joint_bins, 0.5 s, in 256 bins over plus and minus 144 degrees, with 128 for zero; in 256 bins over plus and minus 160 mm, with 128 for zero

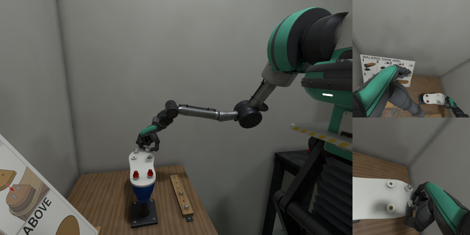R joints 3 29 5 94 8 -68 34, 469 -441 167, -2 -1 -100, 83 -56 -1, 13, tips 17 27 106, 17 67 108, 6 43 74, -10 40 64, -21 39 59. L joints 71 18 -25 100 57 -105 85, 498 30 646, -4 -73 -68, -93 -22 29, 96, tips 15 12 123, 21 -106 124, 4 -106 125, -13 -107 122, -28 -104 102. Torso joints 428. Base. Camera 514 262 494, -23 -94 -24, -97 23 2

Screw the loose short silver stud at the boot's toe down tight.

127 131 128 128 137 132 118 10 128 132 128 128 122 128 129 128 129 128 129 128 128 128 128 128 128 128 128 128 128 128 255 128 128 128 128 128 128 128 128 128 128 128 128 128 128 128 128 128 128 128
